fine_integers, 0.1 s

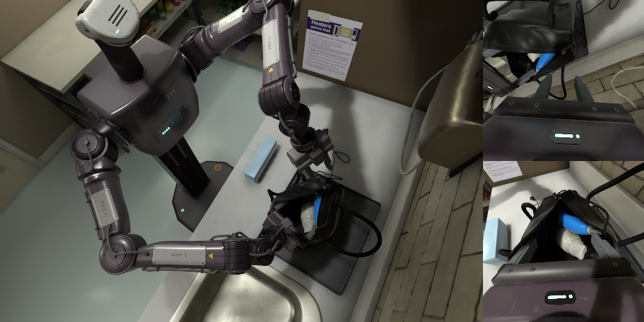R 624 4 1063, 13 83 -54, 99 -16 0, 110. L 615 117 1187, 47 1 -88, 35 91 20, 44. Base. Camera 690 -219 1907, -36 29 -89, 79 60 -12
62370,439,106326,-17669,-15033,-9588,10987,61463,11659,118688,5468,26048,1505,4447,0,0,0

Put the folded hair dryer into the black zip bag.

62336,465,106349,-17671,-15046,-9601,11000,61428,11686,118715,5469,26039,1499,4447,-3,23,3
